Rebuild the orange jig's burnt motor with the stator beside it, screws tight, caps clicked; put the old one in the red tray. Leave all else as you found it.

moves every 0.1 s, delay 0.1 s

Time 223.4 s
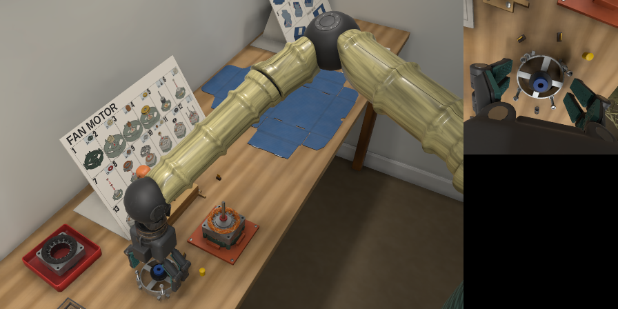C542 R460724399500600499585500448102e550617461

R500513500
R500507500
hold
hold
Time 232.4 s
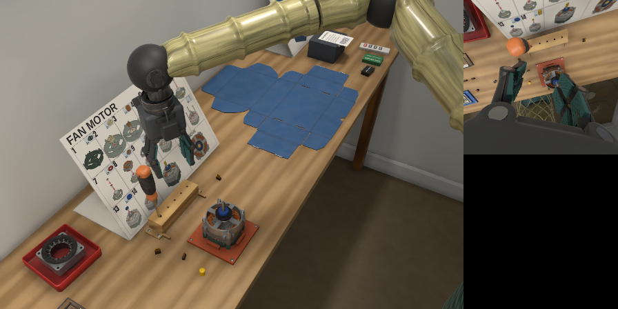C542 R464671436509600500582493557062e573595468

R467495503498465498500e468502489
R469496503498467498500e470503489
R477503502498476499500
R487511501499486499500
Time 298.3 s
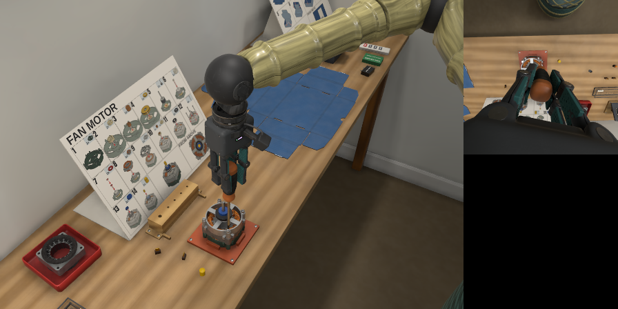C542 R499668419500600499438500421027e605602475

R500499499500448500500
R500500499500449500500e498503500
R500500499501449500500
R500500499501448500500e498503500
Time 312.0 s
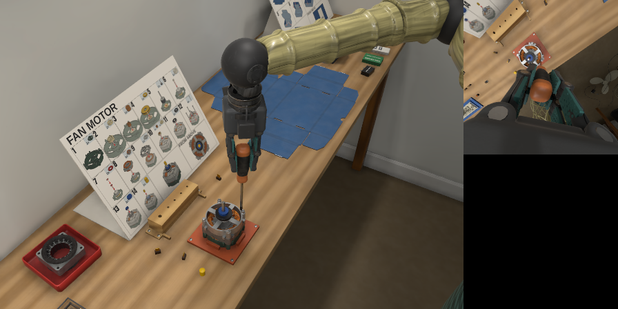C542 R507667432500600501597500524027e618608476

R503501503500470499500
R502504502500481499500
R500504501500490500500
hold
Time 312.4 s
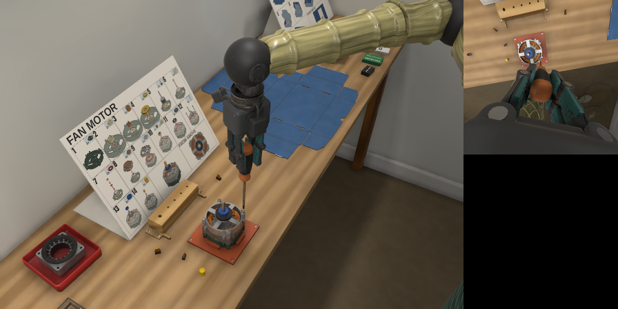C542 R507668433501600500584499554027e620609476

hold
R500499499
hold
R500501499
R500504499
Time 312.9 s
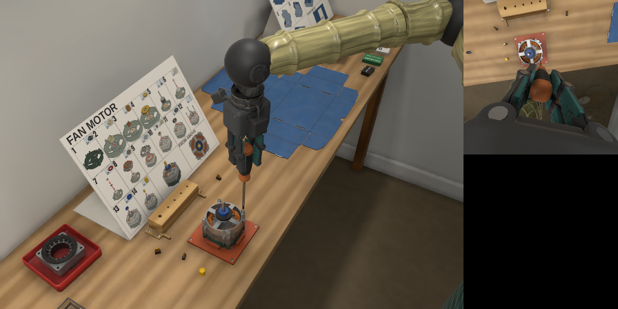C542 R507668433500600500584499555027e620609476

R500506499
R500506500500501500500
R500504500500517500500
R500502500500538500500e499502500
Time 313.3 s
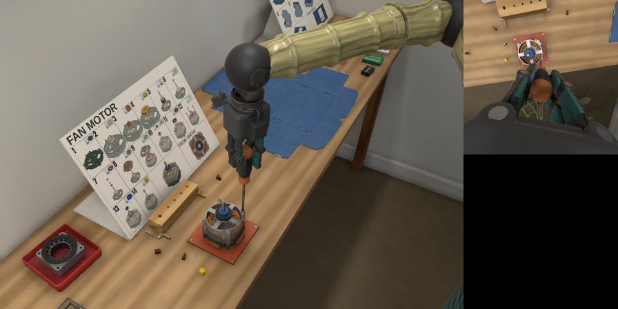C542 R507670434500600501589500546027e620609476

R500502499500550500500
R500502500500552500500
R500502500500552499500e500500501
R500502500500553499500
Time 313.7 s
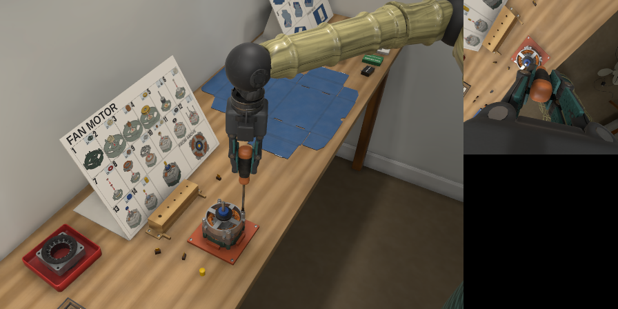C542 R507670434500600500596500473027e620609476

R500502500500553499500
R500502500500553499500e498500500
R500502500500553500500
R501502500500553500500
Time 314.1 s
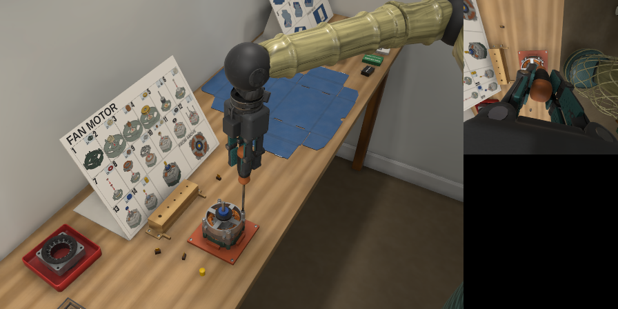C542 R507670434500600500548500412027e620609476

R501502500500552500500e501500500
R500502499500552499500
R500502500499552499500e499501500
R500502500499552499500
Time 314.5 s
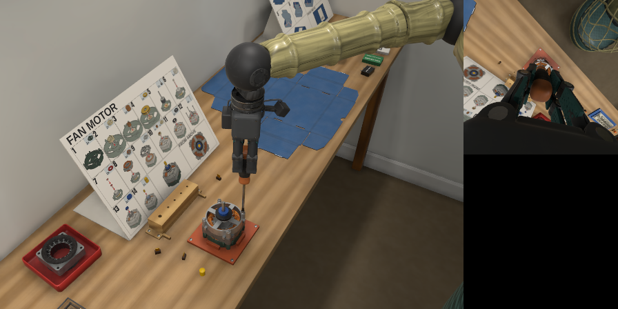C542 R507670434500600500472500404027e620608476

R501502499499553500500e502500500
R501502499500553500500
R500502499500552500500e500500500
R500503499499552499500
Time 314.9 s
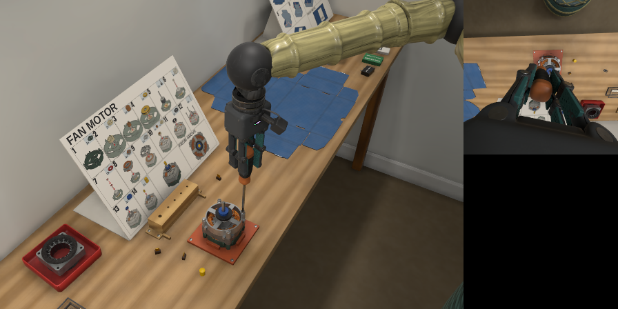C542 R508670434499600500412499452027e621608476

R500503499499551500500e500501500
R500503499499550500500
R500503500499550500500e500501500
R500499500499537500500
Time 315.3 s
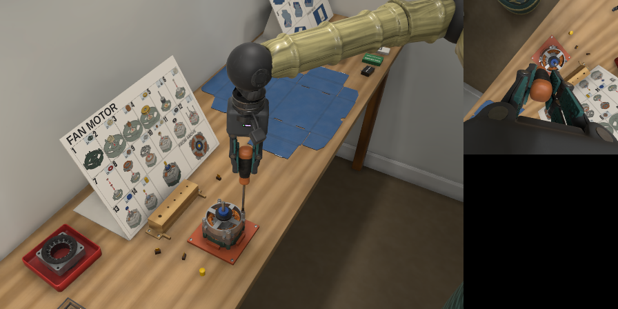C542 R508670434499600500403499525027e621607476

R500493500499517500500
R500491499500494500500
R500493499500473500500
R500498499500459499500e498501500
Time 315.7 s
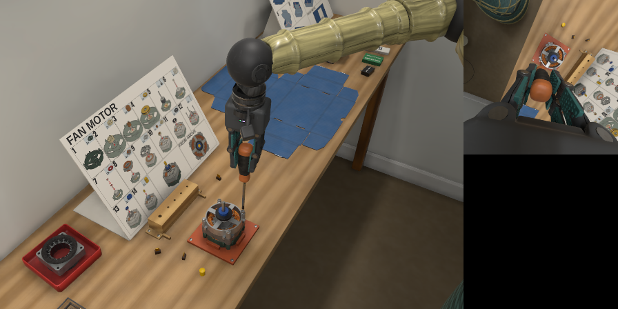C542 R508668434499600499402499521027e621606475

R499500500501453499500
R499500500501450500500e500503501
R500499499500448500500
R500500499500449500500e499502500
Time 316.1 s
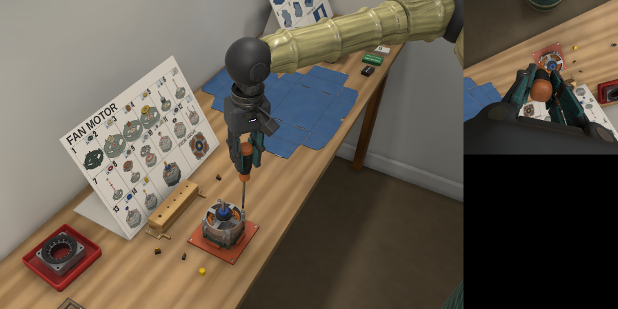C542 R508668434500600499414500449027e620607476

R499499499500449500500
R500499499500448500500e499503500
R500499499500448500500
R500500499500448500500
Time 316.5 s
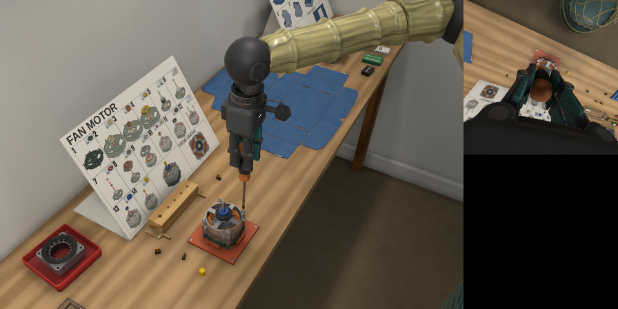C542 R508668434501600499475499403027e620608476

R499500499501448500500e500502501
R499500499501448500500
R500500499500449500500
R500499499500449500500e500501500
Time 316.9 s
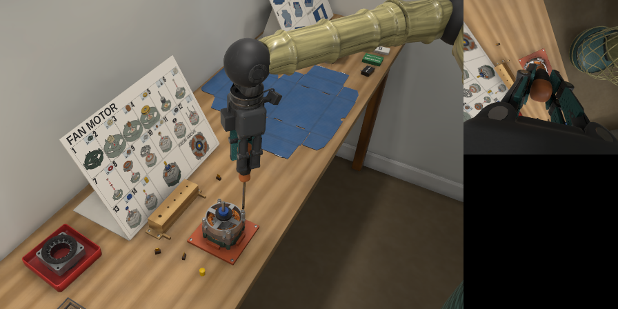C542 R507668434501600500550499413027e620608476

R500499499500448500500
R500499499500449500500e499504500
R500499499500448500500
R500500499501448500500
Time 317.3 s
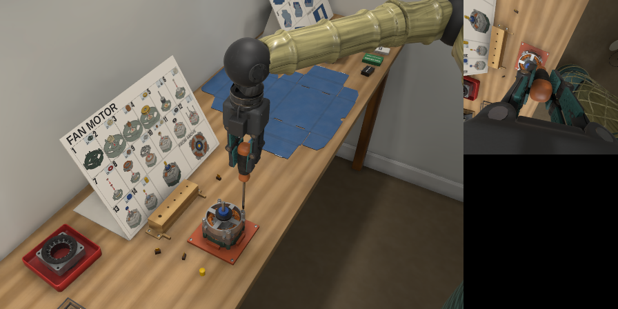C542 R507668434501600500596499474027e620609476

R500500499501448500500e499502500
R500499499500448500500
R500500500500448500500
R500499500500449500500e501501500
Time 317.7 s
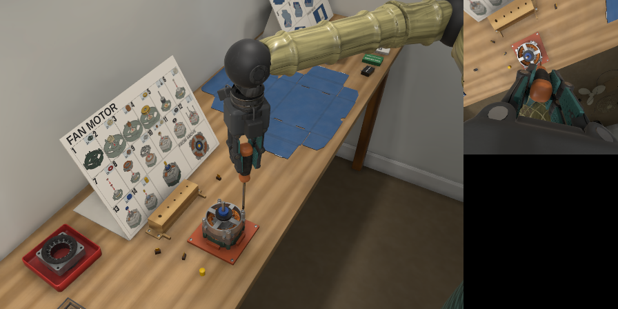C542 R507668434500600501587500550027e620609476

R501500499500449500500
R500500499500449500500e501502500
R500499500500461500500
R500499500500483500500
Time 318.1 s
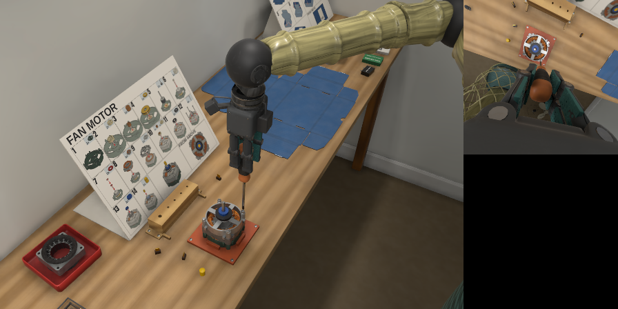C542 R508668434500600500534500594027e620610476

hold
hold
R500500499501500500500
R500502499
R500504499
